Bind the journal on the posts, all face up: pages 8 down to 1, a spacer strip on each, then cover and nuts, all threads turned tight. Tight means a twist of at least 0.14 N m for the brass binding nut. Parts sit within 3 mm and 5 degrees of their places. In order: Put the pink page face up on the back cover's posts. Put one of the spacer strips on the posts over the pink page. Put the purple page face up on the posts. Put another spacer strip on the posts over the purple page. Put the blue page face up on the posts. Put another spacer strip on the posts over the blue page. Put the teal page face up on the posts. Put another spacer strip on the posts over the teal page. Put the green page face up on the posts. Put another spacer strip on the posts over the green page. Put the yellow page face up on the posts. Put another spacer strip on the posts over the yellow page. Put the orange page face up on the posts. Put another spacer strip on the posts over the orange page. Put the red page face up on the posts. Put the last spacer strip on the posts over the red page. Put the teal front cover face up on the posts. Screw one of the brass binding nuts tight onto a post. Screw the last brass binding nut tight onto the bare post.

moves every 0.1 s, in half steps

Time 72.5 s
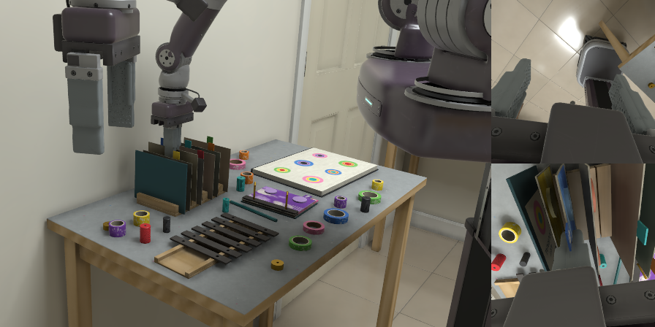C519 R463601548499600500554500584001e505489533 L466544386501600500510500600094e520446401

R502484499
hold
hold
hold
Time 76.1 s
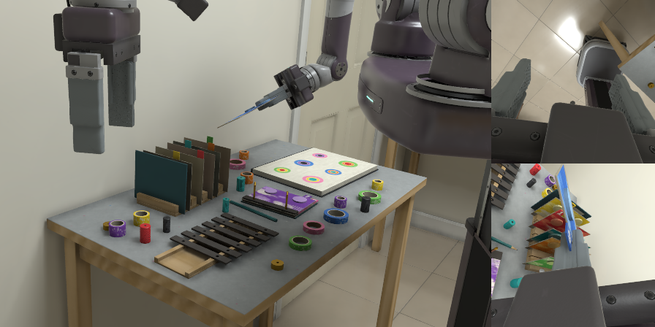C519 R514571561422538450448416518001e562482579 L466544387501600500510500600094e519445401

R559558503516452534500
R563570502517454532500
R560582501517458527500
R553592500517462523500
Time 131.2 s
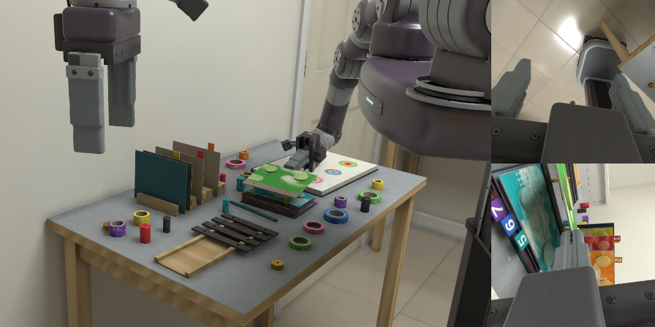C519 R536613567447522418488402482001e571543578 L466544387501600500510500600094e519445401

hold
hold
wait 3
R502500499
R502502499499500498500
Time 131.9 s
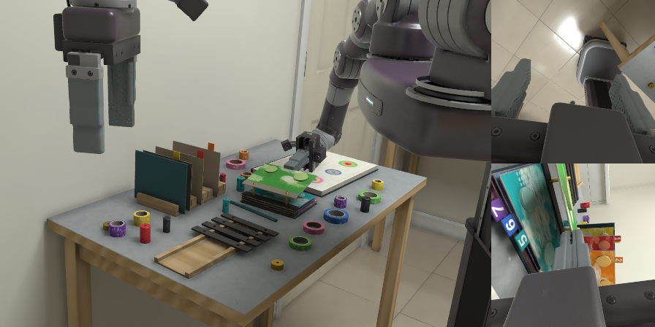C519 R536613567447522418488402482001e571543578 L466544387501600500510500600094e519445401

R501502497
R501504497
R502506499
R502508499
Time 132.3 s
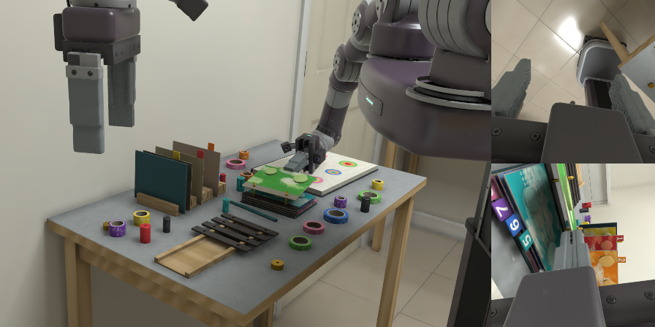C519 R535614567447522418487402482001e571545577 L466544387501600500510500600094e519445401

R501508497
R501508497
R502508499
R502506499
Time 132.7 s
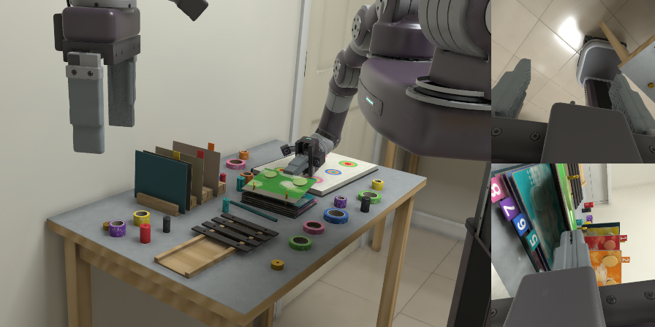C519 R535616567447522418487402482001e571549575 L466544387501600500510500600094e519445401

R502504499501500502537
hold
hold
hold
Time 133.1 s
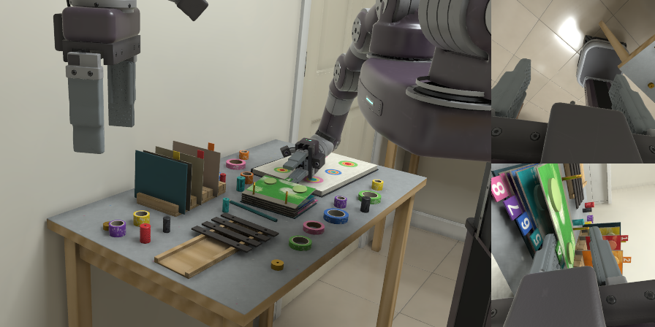C519 R535617567447522418488402482038e571550574 L466544387501600500510500600094e519445401

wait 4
R501498497
hold
hold
hold
R510492507
R516486519
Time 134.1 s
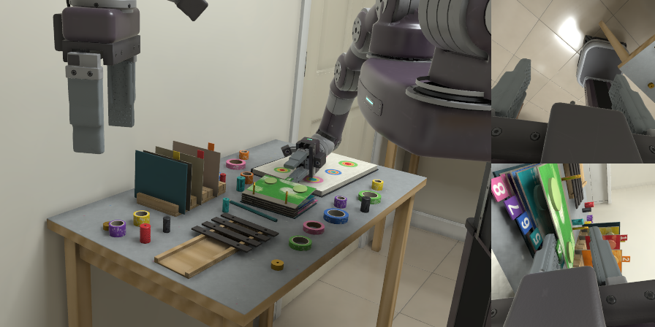C519 R536617568447522418488402482038e571550574 L466544387501600500510500600094e519445401

R519478526
R518470529499502498500
R507456523493506494500
R491448513487512491484
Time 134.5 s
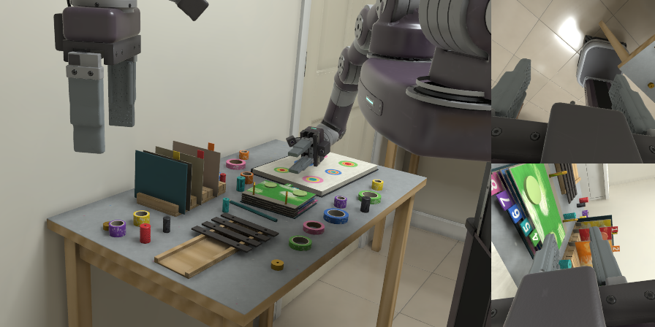C519 R538609574445521419484402486038e574546577 L466544387501600500510500600094e519445401

R470442501480520485500
R453440489474526481500
R441440482469530477500
R434442478468534473500
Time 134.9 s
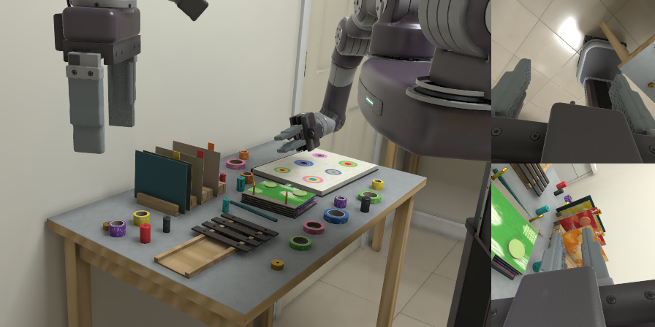C519 R527597572432515428468406510022e571529583 L466544387501600500510500600094e519445401

R429444471465536468500
R429452467464536466500
R430462460462536462500
R434470454461536459500
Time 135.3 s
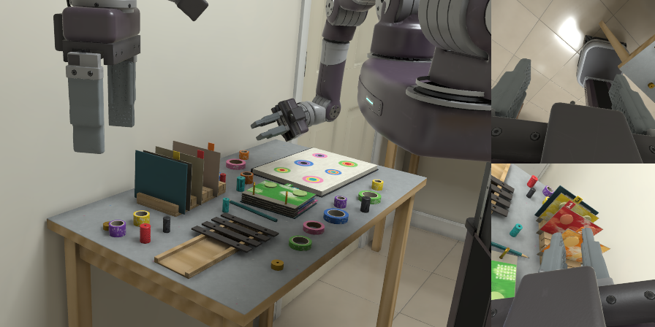C519 R511588565419518444452424545022e563512583 L466544387501600500510500600094e519445401

R440480447462534456500
R447492439463530453500
R456502430462528452500
R465510426465524450500
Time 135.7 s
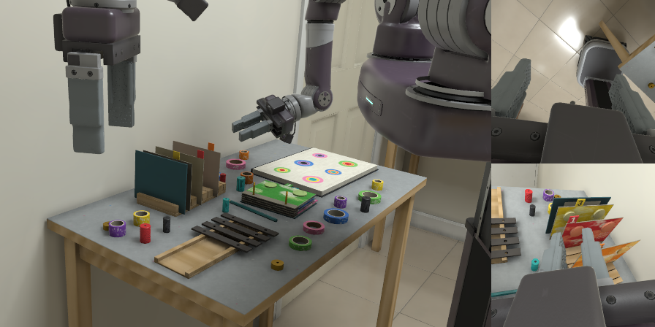C519 R500587551417534456445460573022e551500578 L466544387501600500510500600094e519445401

R473520420469522448500
R479526413472520445500
R489530410476518445500
R495534410481518445500
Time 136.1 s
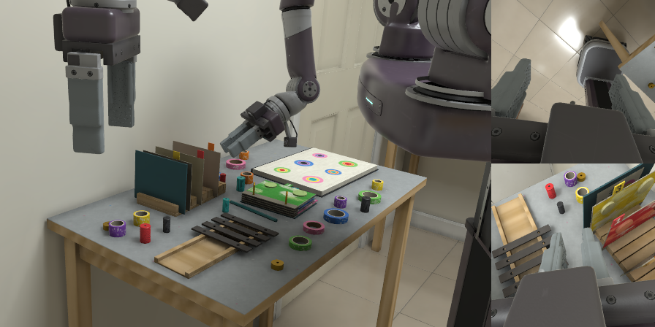C519 R495593532429558459449498586022e533492565 L466544387501600500510500600094e519445401

R502538411485518445500
R507540415490520445500
R505538425495522447500
R503540432500524449500
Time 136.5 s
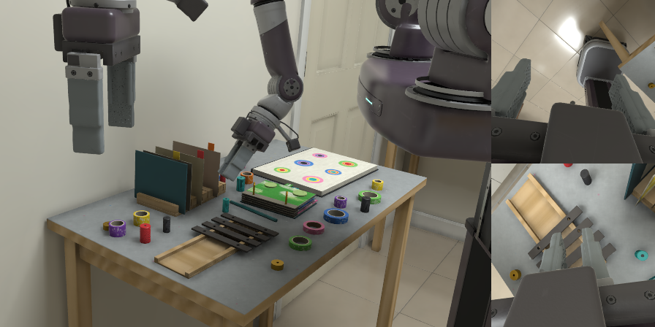C519 R496602514452580464468522592022e516488544 L466544387501600500510500600094e519445401

R501540440504530452500
R496538449506536455500
R491538458508544461500
R486536465510550464500
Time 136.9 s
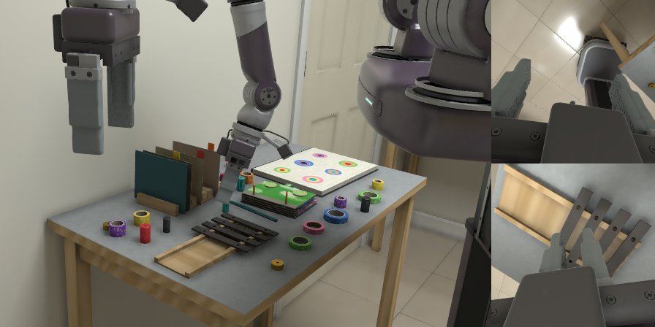C519 R494611504472594480505522597022e506488519 L466544386501600500510500600094e519445401

R487536468511554466500
R492534473511554471500
R500534480512548474500
R508534485513542476500
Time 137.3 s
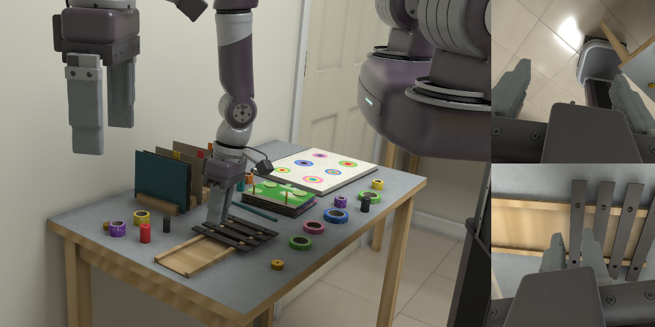C519 R492620498489599496545508589022e503492502 L466544386501600500510500600094e519445401

R512530488509534481500
R514524491503526483500
R510516498499518489500
R505508502500510496500
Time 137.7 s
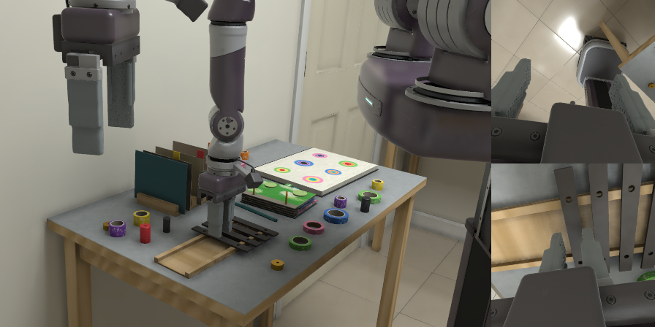C519 R494624496499600500561500580022e503498497 L466544386501600500510500600094e519445401

R504504503
hold
hold
hold
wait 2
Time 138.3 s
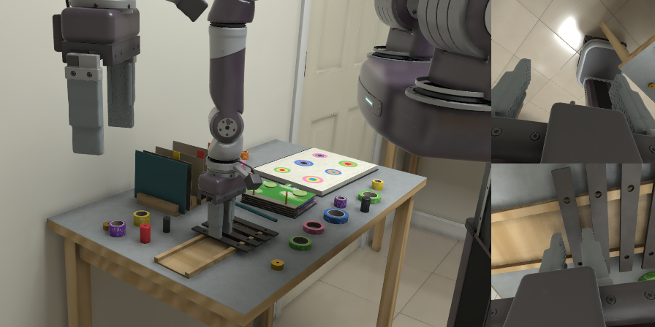C519 R494625496500600500561500579022e503498497 L466544386501600500510500600094e519445401

R502498504e491500504 Le498502501
Re493498503
hold
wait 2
R503500501
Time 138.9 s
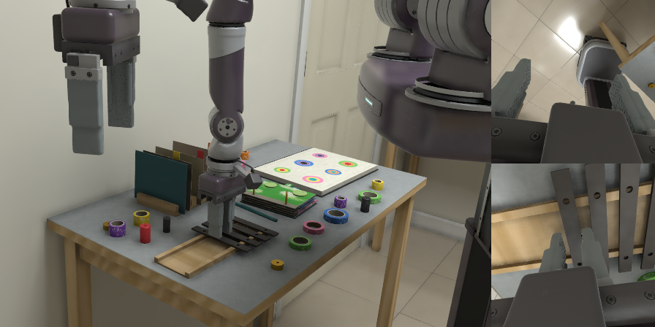C519 R494625497499600500561500579022e502498497 L466544386501600500510500600094e519445401

R503504501
R503506501
R503508501
R501510502
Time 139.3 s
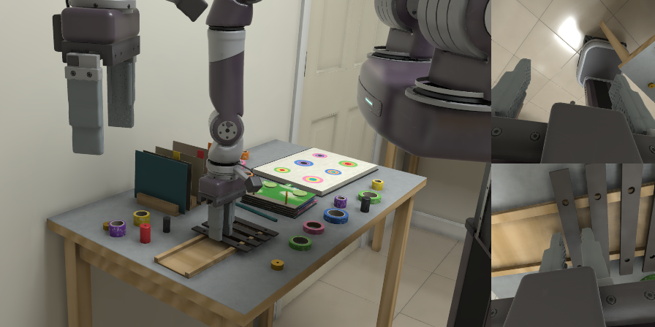C519 R495627497500600500561500579022e502500497 L466544386501600500510500600094e519445401

R501508502
R503506501
R503506501
hold
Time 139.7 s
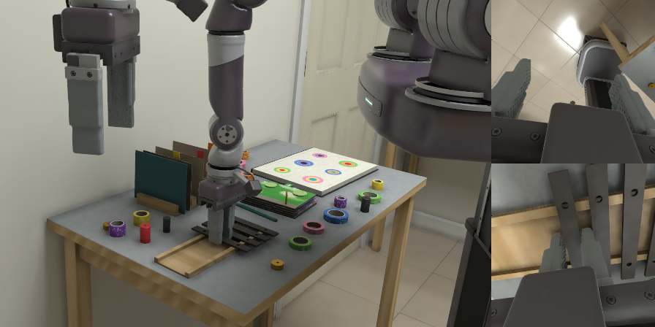C519 R495628497500600500561500579022e502502497 L466544386501600500510500600094e519445401

hold
R501498502500500500478
hold
hold
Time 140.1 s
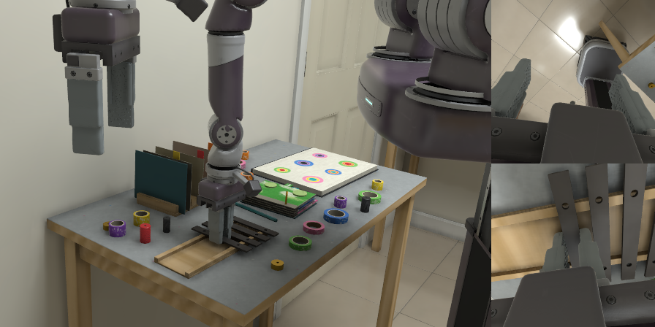C519 R495628497500600500561500579017e501502498 L466544386501600500510500600094e519445401

R503498501
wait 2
R504488505
R508476512
R519466531500498500500
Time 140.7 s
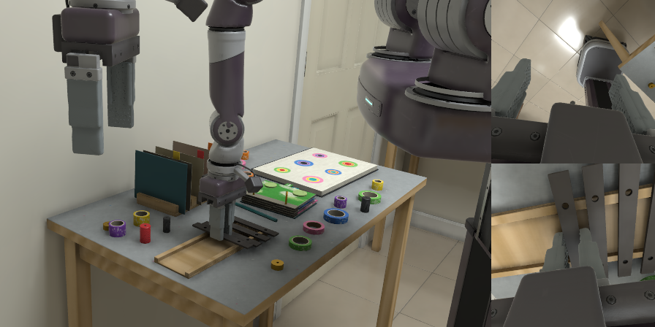C519 R495626498500600500561500579017e502499498 L465544386501600500510500600094e519445401

R532460554
R545458576502496499500
R555462594502496499500
R560466604502496499500
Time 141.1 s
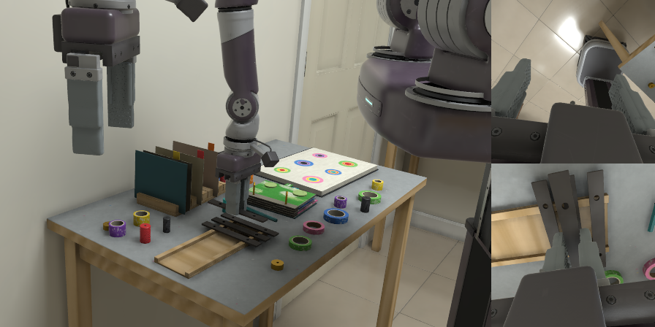C519 R504617513499600500559500581017e503490513 L466544386501600500510500600094e519445401

R564472607502496499500
R560480604502496499500
R557488599502496499500
R550498583502496499500
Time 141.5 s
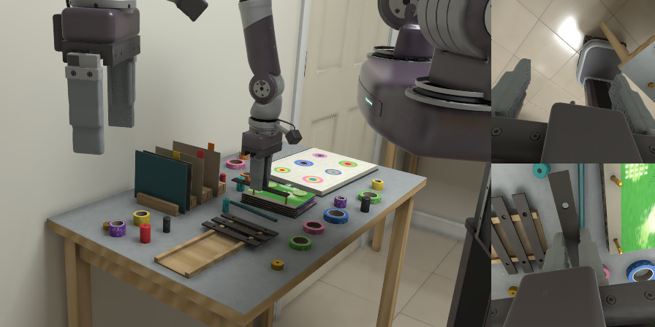C519 R516613536499600500556501583017e511486539 L466544387501600500510500600094e519445401

R539508564502496499500
R525512544
R513512523
hold
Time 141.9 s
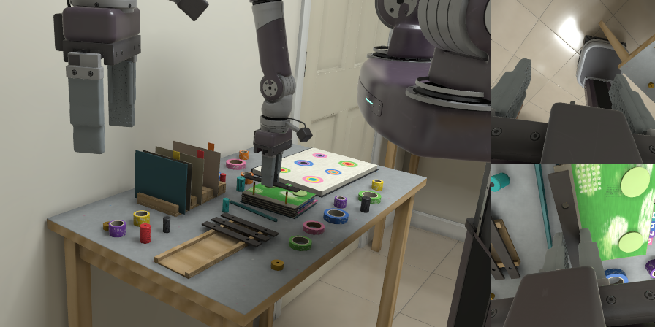C519 R522615546500600500555500584017e517489550 L466544387501600500510500600094e519445401

R503502501500500500500
hold
R502498499
hold
R502500499
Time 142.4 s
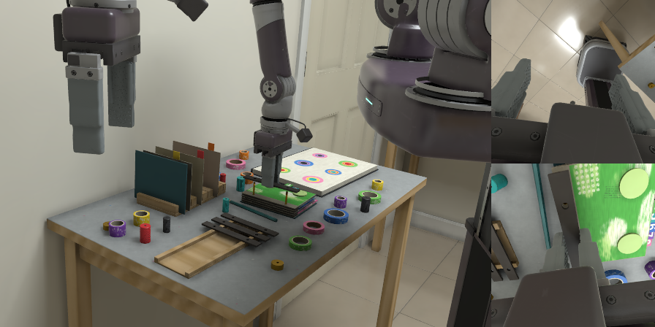C519 R522615546500600500555500584017e517489550 L466544387501600500510500600094e519445401

R502504499500498500500
R502506499
R502506499
R502506499
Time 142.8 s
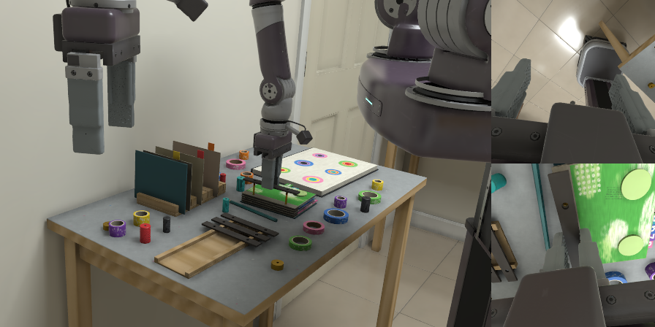C519 R522617546500600500554500584017e516490550 L466544387501600500510500600094e519445401

R500506500
R500506500
R502504499
hold
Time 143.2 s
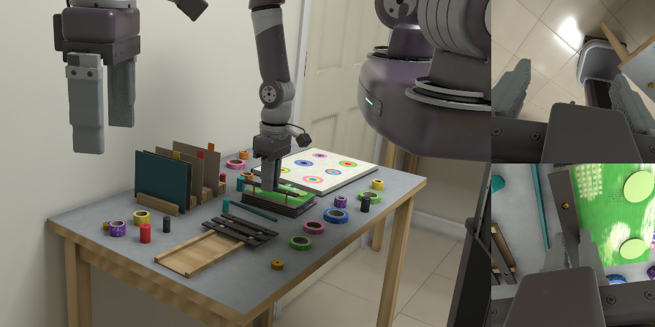C519 R522618546500600500554500584017e516492550 L466544387501600500510500600094e519445401

hold
hold
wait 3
R503500501498502501500
R503502501
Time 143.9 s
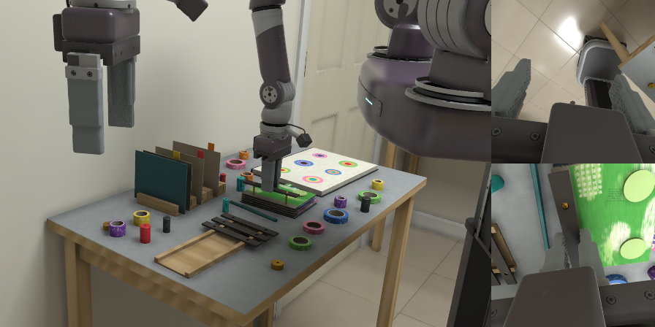C519 R522619546499600499555501584017e516492551 L466544387501600500510500600094e519445401

R502504499
R502504499
R502506499
R502508499
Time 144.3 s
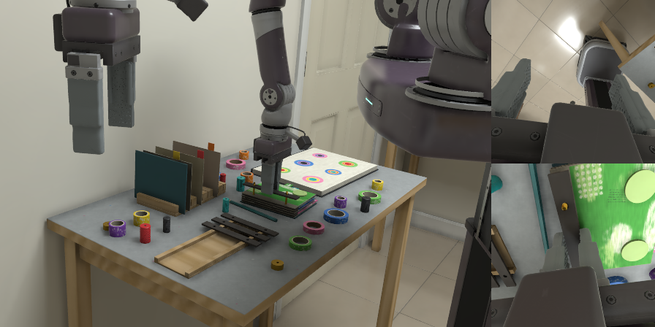C519 R522620546499600499555501584017e516493551 L466544387501600500510500600094e519445401

R503510501
R503508501
R502508499
R502508499
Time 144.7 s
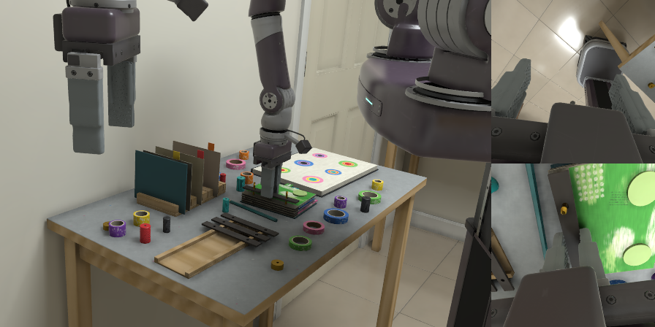C519 R522622546500600499555501584017e516496551 L466544387501600500510500600094e519445401

R502508499
R502508499
R502506499500500500510
hold
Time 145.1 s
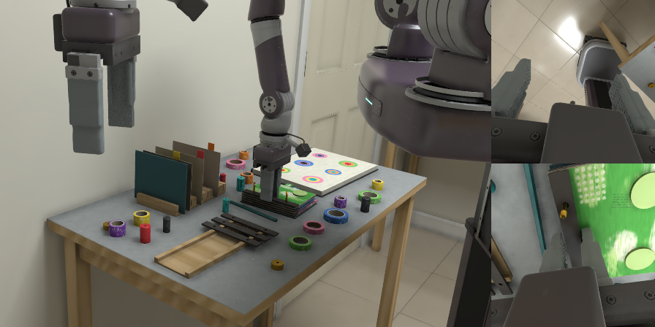C519 R522624546500600499555501584027e516498551 L466544387501600500510500600094e519445401

hold
hold
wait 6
R497482499
R491464500502500499484
